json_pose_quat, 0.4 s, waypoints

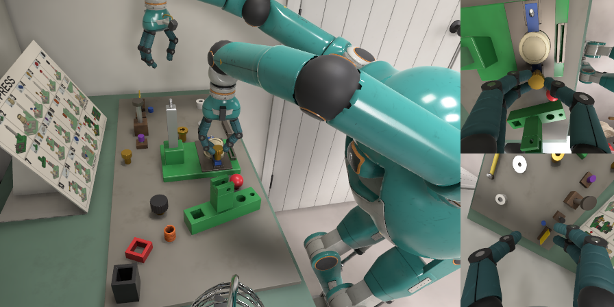R 613 -439 206, -1 0 -100, 78 63 -1, 51, tips 0 -35 145, 12 34 146, -12 34 146. L 481 -127 94, 3 2 -100, -100 9 -3, 18, tips 0 18 145, 12 -16 146, -12 -16 147. Base. Camera 602 552 599, -17 -78 -61, -98 18 5
{"right": {"position": [0.613, -0.439, 0.206], "rotation": [0.002, -0.433, -0.902, 0.002], "gripper": 0.051, "thumb": [0.000, -0.035, 0.145], "index": [0.012, 0.034, 0.146], "middle": [-0.012, 0.034, 0.146]}, "left": {"position": [0.481, -0.127, 0.094], "rotation": [0.018, -0.675, 0.738, -0.004], "gripper": 0.018, "thumb": [0.000, 0.018, 0.145], "index": [0.012, -0.016, 0.146], "middle": [-0.012, -0.016, 0.147]}, "base": [0.000, 0.000, 0.000]}

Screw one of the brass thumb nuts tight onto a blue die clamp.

{"right": {"position": [0.613, -0.439, 0.205]}, "left": {"position": [0.483, -0.124, 0.094], "rotation": [0.015, -0.289, 0.957, -0.017], "gripper": 0.003, "thumb": [0.000, -0.006, 0.134], "index": [0.012, 0.001, 0.139], "middle": [-0.012, 0.003, 0.139]}}
